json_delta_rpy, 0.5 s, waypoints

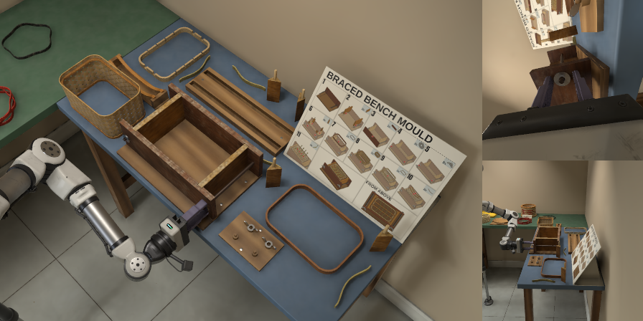R 751 -35 65, 97 25 0, 0 0 -100, 38. Base. Camera 518 -620 1264, 28 46 -84, 85 -53 -1

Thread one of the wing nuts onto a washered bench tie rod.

{"arm": {"position": {"x": -12.4, "y": -7.5, "z": 1.7}, "rotation": {"roll": -0.4, "pitch": 0.8, "yaw": -0.8}, "grip": 0.32}, "base": {"forward": 0.1, "left": 0.0, "turn_left": 0.0}}
